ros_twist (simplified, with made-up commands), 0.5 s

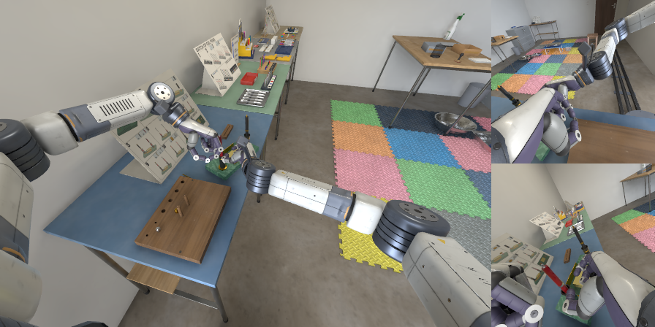R 644 187 888, 29 85 -44, 94 -33 0, 15, tips 17 25 106, 17 68 108, 7 43 74, -10 40 66, -22 39 59. L 544 219 931, -43 -21 -88, -44 90 0, 1, tips 17 -34 106, 19 -56 109, 7 -44 67, -10 -42 59, -22 -40 54. Head 12 44. Camera 130 17 1349, 71 15 -69, 20 -98 0

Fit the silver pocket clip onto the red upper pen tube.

right_twist: {linear: {x: 0.000, y: 0.000, z: 0.000}, angular: {x: 0.00, y: 0.00, z: 0.00}}
right_gripper: {position: 0.016}
right_thumb: {thumb_x: 0.000, thumb_y: 0.000, thumb_z: 0.000}
right_index: {index_x: 0.000, index_y: 0.000, index_z: 0.000}
right_middle: {middle_x: 0.000, middle_y: 0.000, middle_z: 0.000}
right_ring: {ring_x: 0.000, ring_y: 0.000, ring_z: 0.000}
right_little: {little_x: 0.000, little_y: 0.000, little_z: 0.000}
left_twist: {linear: {x: 0.046, y: 0.015, z: 0.012}, angular: {x: -0.22, y: 0.32, z: 0.60}}
left_gripper: {position: 0.001}
left_thumb: {thumb_x: 0.000, thumb_y: 0.000, thumb_z: 0.000}
left_index: {index_x: 0.000, index_y: 0.000, index_z: 0.000}
left_middle: {middle_x: 0.000, middle_y: 0.000, middle_z: 0.000}
left_ring: {ring_x: 0.000, ring_y: 0.000, ring_z: 0.000}
left_little: {little_x: 0.000, little_y: 0.000, little_z: 0.000}
head: {pan: 0.00, tilt: 0.00}
